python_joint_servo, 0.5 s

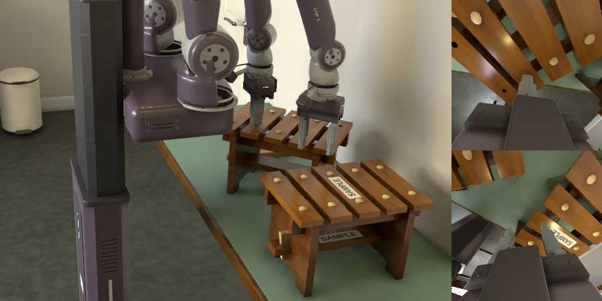R joints 7 -8 59 106 1 22 -54, 319 -220 253, 1 1 -100, 72 -70 0, 56. L joints -37 11 43 115 -2 11 39, 273 29 223, 1 0 -100, 0 -100 0, 0. Torso joints 839. Base. Camera -352 -1385 842, 33 85 -42, 94 -34 5
right.servo_j([0.122, -0.136, 1.026, 1.856, 0.018, 0.390, -0.936])
right.gripper.move(0.056)
left.servo_j([-0.647, 0.186, 0.752, 2.009, -0.029, 0.188, 0.675])
left.gripper.move(0.000)
torso.move(0.839)
base.move(0.000, 0.000, 0.000)

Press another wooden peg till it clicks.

right.servo_j([0.122, -0.138, 1.024, 1.857, 0.018, 0.393, -0.935])
left.servo_j([-0.641, 0.192, 0.755, 2.007, -0.026, 0.182, 0.666])
